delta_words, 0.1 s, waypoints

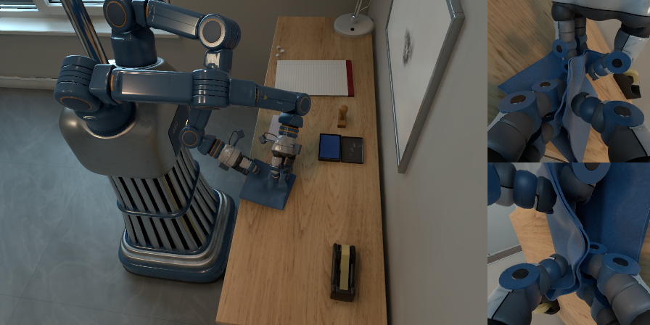R 23 961 723, -29 64 -71, 40 76 52, 1, tips 0 -12 116, 16 11 118, -16 11 118. L -54 964 746, 83 45 -32, 19 -78 -60, 2, tips 0 14 115, 16 -10 117, -16 -11 118. Camera 1811, -7 78 63, 100 9 0

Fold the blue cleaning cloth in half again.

R right 0 tipaway 0 open 18t500490500i499510500m501510499 L right 0 tipaway 0 open 17t500508501i499490500m501492500
